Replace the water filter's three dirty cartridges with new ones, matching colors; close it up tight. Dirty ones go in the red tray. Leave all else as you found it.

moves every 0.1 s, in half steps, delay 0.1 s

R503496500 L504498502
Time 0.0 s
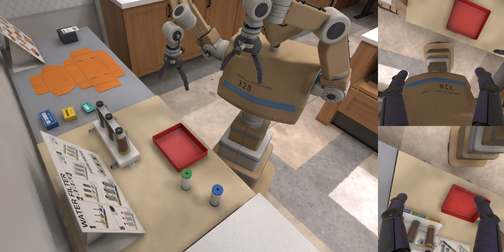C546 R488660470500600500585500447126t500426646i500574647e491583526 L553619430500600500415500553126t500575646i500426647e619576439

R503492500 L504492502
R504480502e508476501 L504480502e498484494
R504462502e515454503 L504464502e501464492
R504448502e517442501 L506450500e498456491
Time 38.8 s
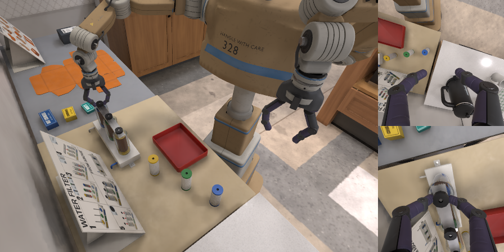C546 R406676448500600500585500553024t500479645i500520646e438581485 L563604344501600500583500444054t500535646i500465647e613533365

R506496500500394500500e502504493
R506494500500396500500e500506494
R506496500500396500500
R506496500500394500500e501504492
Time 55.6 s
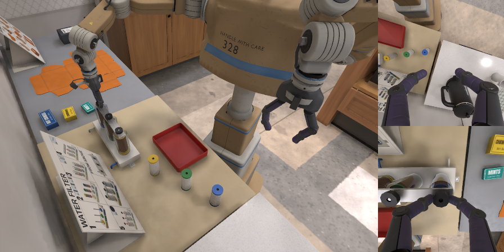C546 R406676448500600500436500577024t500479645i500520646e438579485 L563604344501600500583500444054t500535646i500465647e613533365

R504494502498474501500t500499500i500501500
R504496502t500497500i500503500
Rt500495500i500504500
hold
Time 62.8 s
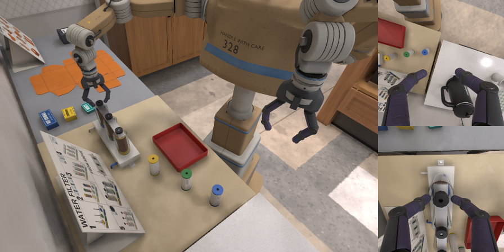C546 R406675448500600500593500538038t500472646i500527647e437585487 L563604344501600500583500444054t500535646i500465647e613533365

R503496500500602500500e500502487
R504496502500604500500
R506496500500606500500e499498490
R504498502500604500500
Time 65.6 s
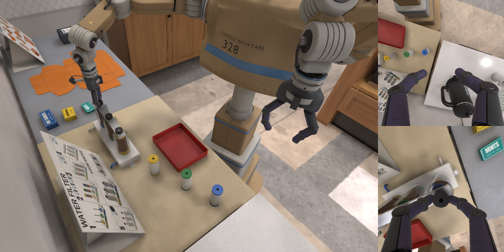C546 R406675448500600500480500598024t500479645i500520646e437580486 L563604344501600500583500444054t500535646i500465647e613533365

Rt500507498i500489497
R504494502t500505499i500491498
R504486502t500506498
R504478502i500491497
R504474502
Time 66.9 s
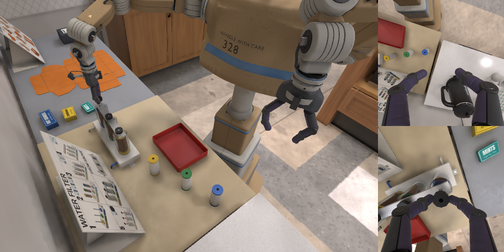C546 R407669449500600500480500598026t500479646i500521646e437577489 L563604344501600500583500444054t500535646i500465647e613533365

R554526533
R570544543
R580552548
R584554550t500507498i500489496
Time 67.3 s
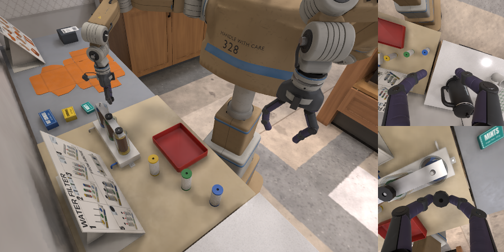C546 R419676456500600500480500598026t500479645i500521646e437579498 L563604344501600500583500444054t500535646i500465647e613533365

R586556553t500506498i500490497
R585556551t500508498i500488496
R586556553t500510497i500486495
R585554551t500508497i500488496
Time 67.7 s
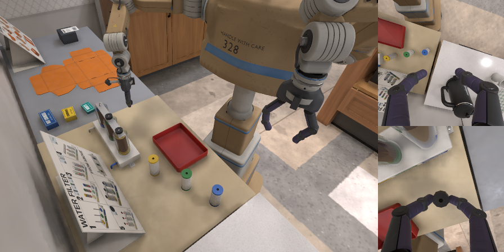C546 R439691468500600500480500598025t500479646i500521646e438587510 L563604344501600500583500444054t500535646i500465647e613533365

R581556549t500509497i500486495
R569564541t500511496i500483494e505538503
R549570530t500513496i500481493e506546495
R527570516t500514495i500479492
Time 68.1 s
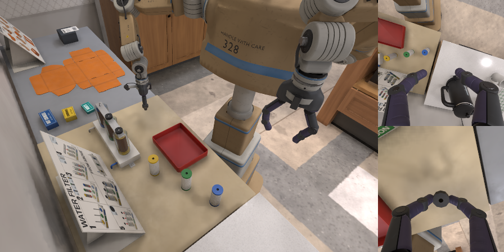C546 R454706477500600500480500598025t500479645i500520646e439595511 L563604344501600500583500444054t500535646i500465647e613533365

R511558507t500515494i500478491
R503538500
R503520500t500511496i500483494
Rt500504499i500494498
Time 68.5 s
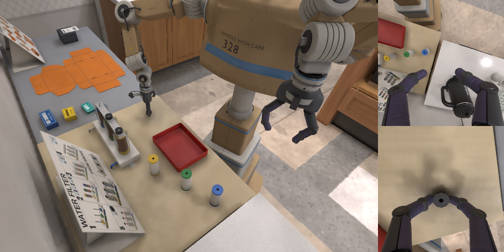C546 R455716477501600500480500598024t500480645i500520646e440601508 L563604344501600500583500444054t500535646i500465647e613533365

R503500500498498501500t500499500i500501500
Rt500497500i500503500
Rt500495500i500504500
R501498502
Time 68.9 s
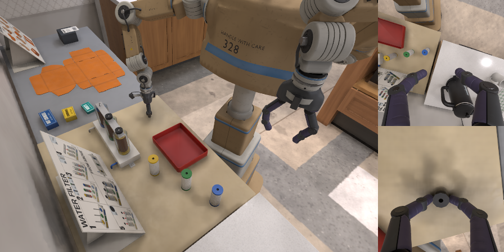C546 R455716477500600499479501598029t500477646i500522646e440601508 L563604344501600500583500444054t500535646i500465647e613533365

Ri500504501
R501494502i500504501
R503482500
R503464500
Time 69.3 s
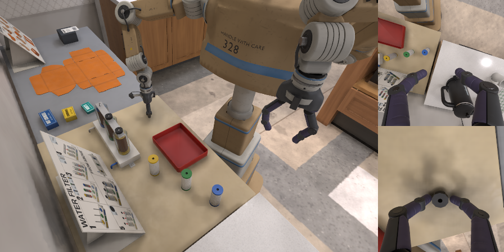C546 R455715477500600500479500598035t500474646i500526646e440601508 L563604344501600500583500444054t500535646i500465647e613533365

R500436497500502500500
R495412488500506500500t500499500
R485406473503518500500
R474412459503528500500
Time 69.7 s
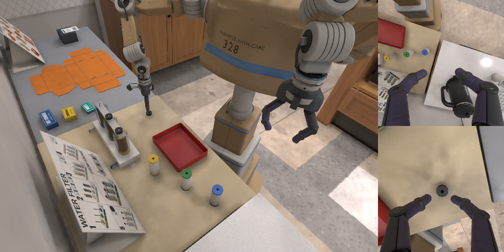C546 R453698474500600499486501599037t500473646i500527646e440592514 L563604345501600500583500444054t500535646i500465647e613533365

R466426447502534499500
R464442442502536499500
R461452439501538502500
R463454440501538502500e492480450
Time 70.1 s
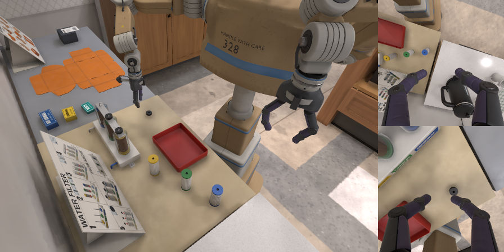C546 R444685462500600500512500599037t500473646i500527646e438588508 L563604344501600500583500444054t500535646i500465647e613533365

R465454440500538500500e493478448
R464456442500538500500
R463456440500538500500
R464456439500538500500
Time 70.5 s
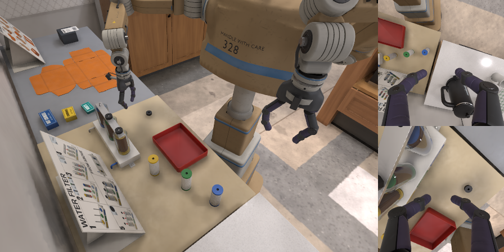C546 R436677451500600499537500593037t500473646i500527646e437584501 L563604344501600500583500444054t500535646i500465647e613533365

R465456440501538502500e501474436
R464456442501538502500e507462431
R463454440501538502500e510462431
R465460443500536500500e514474433
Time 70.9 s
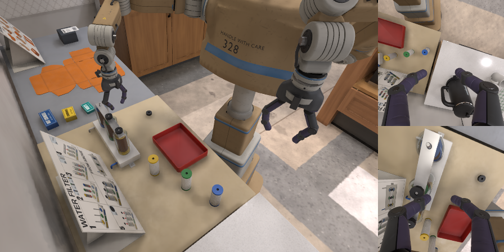C546 R427668438501600500562500578037t500473646i500527646e437579488 L563604344501600500583500444054t500535646i500465647e613533365

R471480454498530501500e517486439
R479502466500522503500e514502449
R489532483500512503500
R498552494
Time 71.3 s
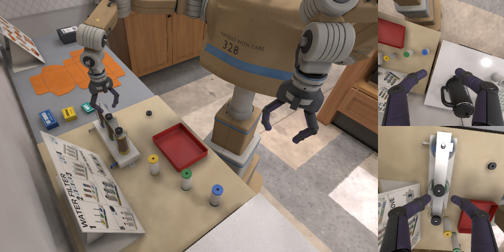C546 R421668428500600500577500563037t500473646i500527646e440577475 L563604344501600500583500444054t500535646i500465647e613533365

R501548502
R504530502
R504514502
R504500502
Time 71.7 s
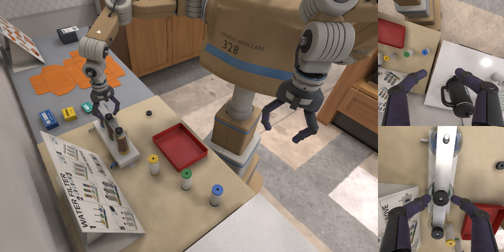C546 R421676428500600500577500563037t500473646i500527646e440582473 L563604344501600500583500444054t500535646i500465647e613533365

hold
hold
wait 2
R504498502500544500500
R504498502500586500500
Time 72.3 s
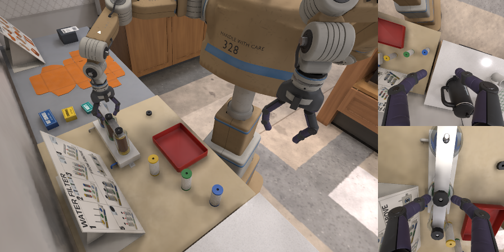C546 R421676428500600500580500560037t500473646i500527646e440582474 L563604344501600500583500444054t500535646i500465647e613533365

R503498503502600499500
R501498502500602500500
R504498502500600500500e503510495
R504496502500602500500
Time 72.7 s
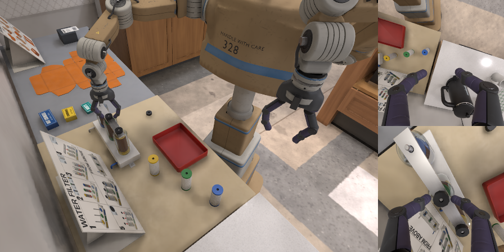C546 R421676428500600500599500489037t500473646i500527646e440585474 L563604344501600500583500444054t500535646i500465647e613533365

R506496500500602500500e502500487
R504496502500602500500
R504496502500602500500e504496492
R503498503500602500500
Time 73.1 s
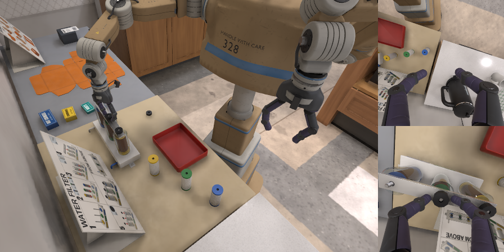C546 R421676428500600500564500423037t500473646i500527646e440585474 L563604344501600500583500444054t500535646i500465647e613533365

R503496500500602500500e505498490
R504496502500602500500
R504496502500600500500e503504495
R503498503500602500500t500504500i500495500e503502495
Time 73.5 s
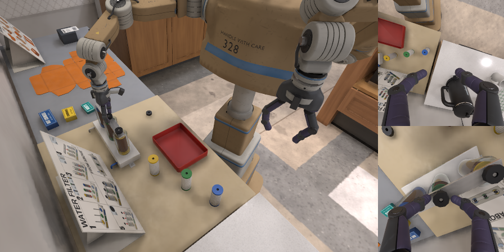C546 R421676428500600500501500400037t500473646i500527646e440585474 L563604344501600500583500444054t500535646i500465647e613533365

R504496502500602500500e502498490
R504494502500594500500i500495500
R504496502498560501500t500504500i500495500
R504498502500514500500
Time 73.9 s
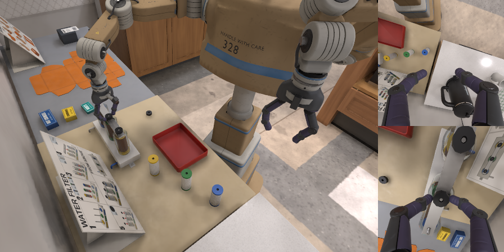C546 R421676428500600500433501425030t500476646i500523647e440585473 L563604344501600500583500444054t500535646i500465647e613533365

R504496502500458500500t500502500i500496499
R504496502500414500500t500507497i500486495
R504496502500398500500t500513495i500478491
R504496502500394500500t500514495i500476490e505482488
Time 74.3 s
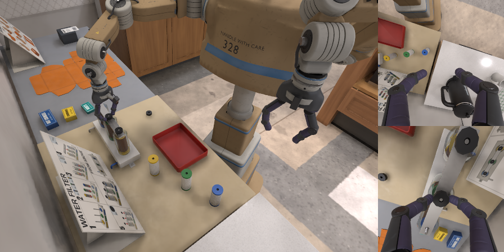C546 R421676428500600500452500412026t500478645i500521647e440585474 L563604344501600500583500444054t500535646i500465647e613533365

R504496502500396500500t500515495
R504496502498394501500
R504496502498394501500
R504496502500396500500
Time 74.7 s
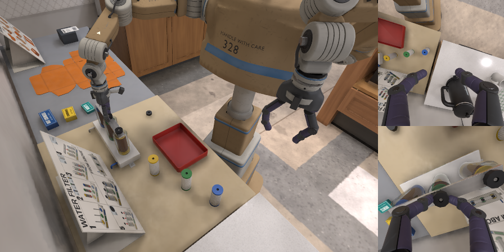C546 R421676428500600500530500405024t500479645i500520646e441581473 L563604344501600500583500444054t500535646i500465647e613533365

R504496502501394502500
R504496502501396502500e502502490
R504496502500398500500
R504496502500396500500e502504493
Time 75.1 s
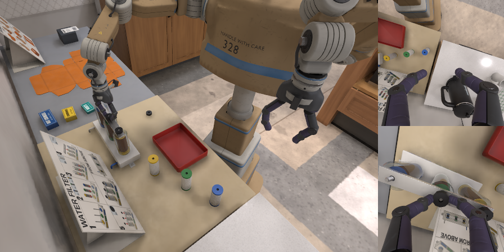C546 R421676428500600500592500462024t500479645i500520646e441579472 L563604344501600500583500444054t500535646i500465647e613533365

R504496502500392500500
R503496503500394500500e504500492
R504496502498396501500e503506497
R504496502498396501500
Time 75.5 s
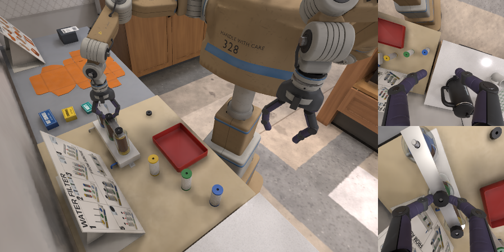C546 R421676428500600500595500530024t500479645i500520646e441579472 L563604344501600500583500444054t500535646i500465647e613533365

R503496503500394500500e504502492
R504496502501394502500
R504496502501396502500e502502490
R504496502500396500500e502506493
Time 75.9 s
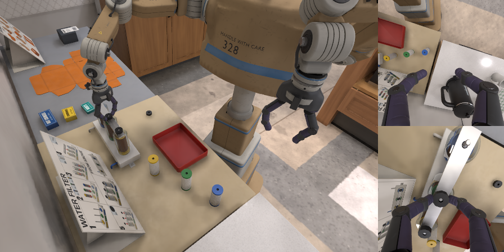C546 R421676428500600500546500589024t500479645i500520646e441579472 L563604344501600500583500444054t500535646i500465647e613533365

R503496503500396500500e500504494
R504496502500396500500
R504496502500394500500e504504492
R503496500500396500500
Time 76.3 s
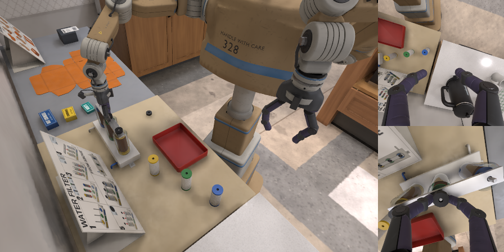C546 R421676428500600500468500595024t500479645i500520646e441579472 L563604344501600500583500444054t500535646i500465647e613533365

R504496502500394500500
R504496502498404501500t500511496i500482494
R504496502498440501500t500504499i500494498
R504496502500478500500t500499500i500501500
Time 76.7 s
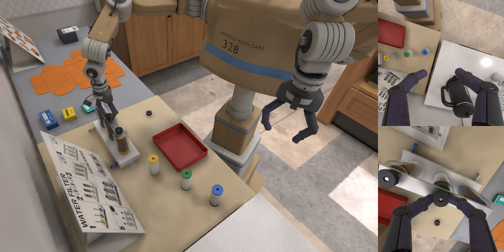C546 R421676428500600500411500546024t500479645i500520646e441577472 L563604344501600500583500444054t500535646i500465647e613533365

R503496500500494500500t500497500i500503500
Rt500495500i500504500
hold
Ri500503500
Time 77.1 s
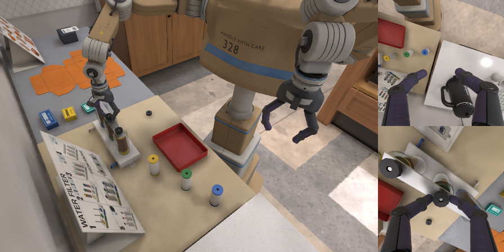C546 R421676428500600500407500536032t500475645i500524646e441577471 L563604344501600500583500444054t500535646i500465647e613533365

R504496502500508500500t500499500
R504496502500544500500t500499500i500502500
R503496503500582500500
R503496503500602500500
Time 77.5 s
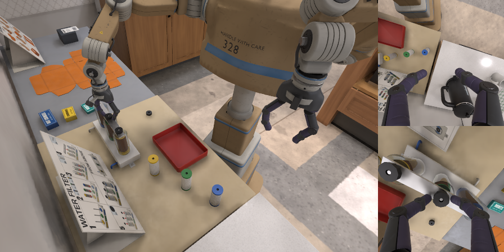C546 R421676428500600500413500549036t500474646i500526646e441577472 L563604344501600500583500444054t500535646i500465647e613533365

R503498503500606500500
R504498502500604500500
R504496502500602500500
R504496502500604500500
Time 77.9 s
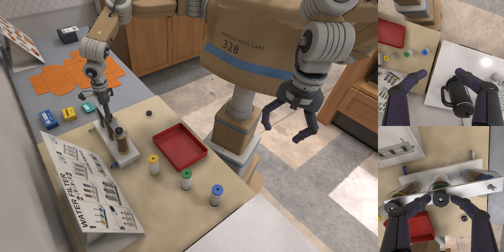C546 R421676428500600500482500598037t500473646i500527646e440582474 L563604344501600500583500444054t500535646i500465647e613533365

R504496502500602500500
R503496500500602500500
R504498502500604500500
R504498502500604500500e502502490
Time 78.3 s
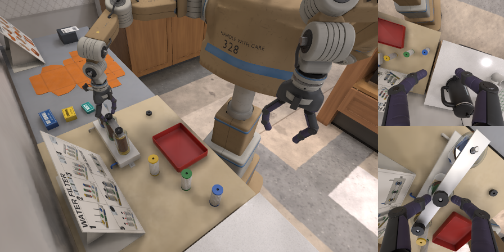C546 R421676428500600500548500588037t500473646i500527646e440584474 L563604344501600500583500444054t500535646i500465647e613533365

R503496500500602500500
R503494500500604500500e502500487
R504496502500604500500
R504496502500602500500e502502490
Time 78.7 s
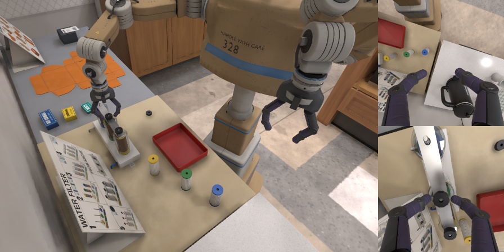C546 R421676428500600500596500528037t500473646i500527646e440585474 L563604344501600500583500444054t500535646i500465647e613533365

R504498502500602500500e504494489
R504496502500604500500
R504496502499606498500e501502492
R504496502499606498500
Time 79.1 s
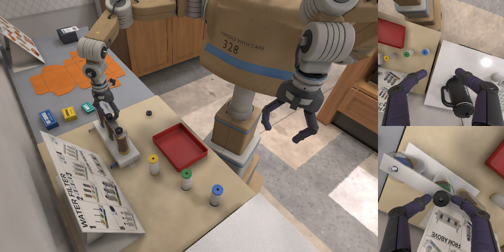C546 R421676428500600500588500453037t500473646i500527646e440585474 L563604344501600500583500444054t500535646i500465647e613533365

R503496500500604500500e505498490
R504498502500606500500
R504496502500606500500t500504500i500495500e502504493
R503496503500604500500e502502493
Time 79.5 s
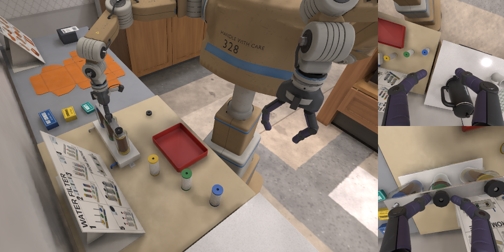C546 R421676428500600500529500404037t500473646i500527646e440585474 L563604344501600500583500444054t500535646i500465647e613533365

R503496500500596500500i500495500e505496490
R504496502500560500500t500504500i500495500
R504496502500510500500t500500501i500499500
R504496502500456500500t500506499i500490497
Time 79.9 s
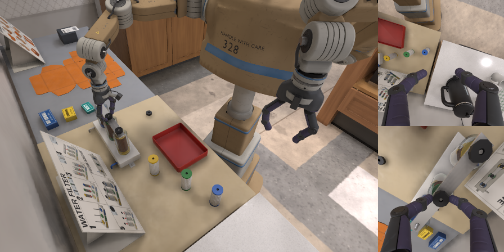C546 R421676428500600500465500406028t500477646i500522647e440584474 L563604344501600500583500444054t500535646i500465647e613533365

R504496502500412500500t500511496i500481493
R504496502500392500500t500516494i500476490
R504496502500390500500
R504496502498392501500t500516494i500476490
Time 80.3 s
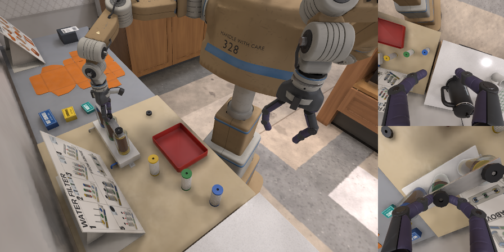C546 R421676428500600500519500402024t500479646i500520646e440583473 L563604344501600500583500444054t500535646i500465647e613533365

R504496502498390501500
R504496502500388500500i500477491
R504496502501388502500
R504496502501388502500e504496489
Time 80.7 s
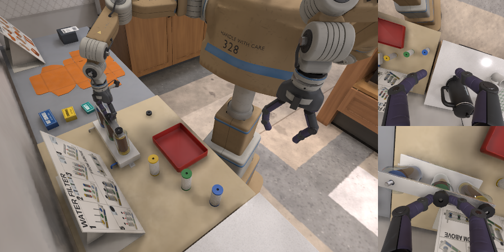C546 R421676428500600500590500457024t500479645i500520646e441579472 L563604344501600500583500444054t500535646i500465647e613533365

R504496502500392500500
R503496503500388500500e502502493
R503496503498390501500e503506497
R504496502498392501500
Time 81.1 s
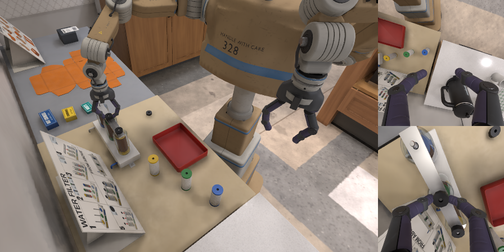C546 R421676428500600500596500528024t500479646i500520646e441579472 L563604344501600500583500444054t500535646i500465647e613533365

R504494502500388500500e501502492
R503496500501390502500
R504496502500390500500e501502492
R504494502498388501500e500508500
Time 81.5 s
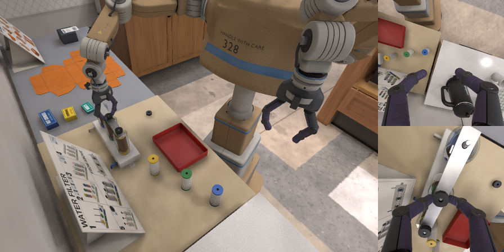C546 R421676428500600500545500589024t500479645i500520646e441579472 L562604344501600500583500444054t500535646i500465647e613532365

R504496502498390501500
R504496502500390500500e501502492
R504496502500396500500t500512496i500482494
R504496502500434500500t500504499i500494498e502506493
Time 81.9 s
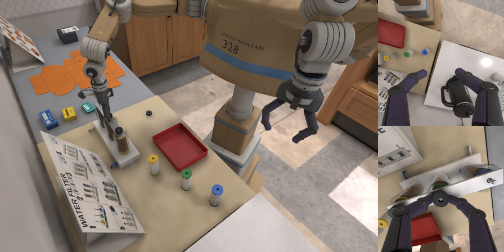C546 R421676428500600500464500593024t500479646i500520646e441579472 L563604344501600500583500444054t500535646i500465647e613533365

R504496502500474500500t500499500i500501500
Rt500497500i500503500
Rt500495500i500504500
Rt500495500i500506500
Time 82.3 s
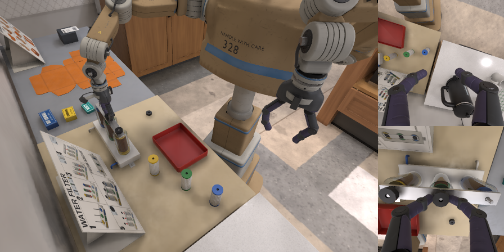C546 R421676428501600500437500578029t500476646i500522647e441579473 L563604344501600500583500444054t500535646i500465647e613533365

Rt500497500i500504500
R503496500500508500500
R503496500500546500500
R503496500500586500500
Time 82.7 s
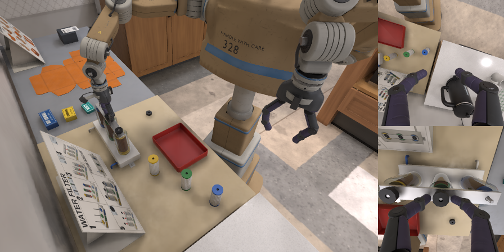C546 R421676428501600500443500582037t500473646i500527647e441580473 L563604344501600500583500444054t500535646i500465647e613533365

R503496503501604502500
R503496503501608502500
R504496502500610500500
R504498502500612500500
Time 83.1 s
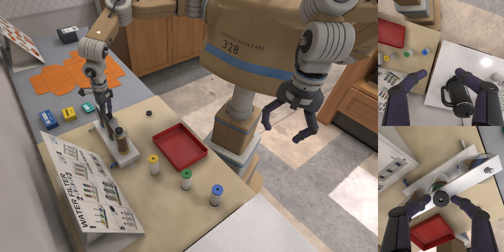C546 R421676428500600500516500599037t500473646i500527647e440584474 L563604344501600500583500444054t500535646i500465647e613533365

R504498502500610500500e502510493
R504496502500610500500
R504496502500610500500e502496490
R504496502500610500500
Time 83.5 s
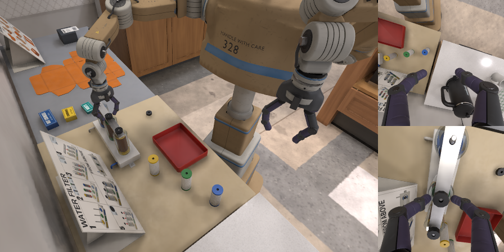C546 R421676428500600500584500554037t500473646i500527647e440585474 L563604344501600500583500444054t500535646i500465647e613533365

R503494500500608500500e504502492
R504498502500608500500
R503496500500610500500e502500487
R504496502500608500500e502496490
